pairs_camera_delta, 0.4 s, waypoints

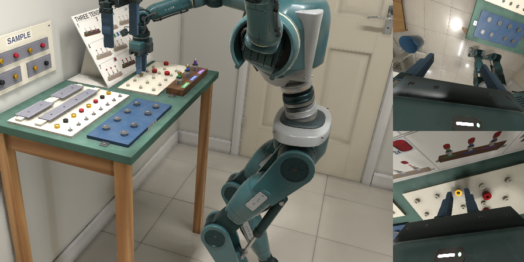R -217 -241 1704, -5 89 45, 34 -41 84, 28. L -168 -216 978, -5 89 45, 32 -42 85, 110. Base. Camera 1466, 5 -89 -45

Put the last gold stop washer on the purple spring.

R: position x=-1 y=+8 z=+4 rotation rx=+0.0 ry=-0.2 rz=-0.1 | L: position x=+0 y=+0 z=+0 | base forward=+0 left=+0 turn_left=+0.0
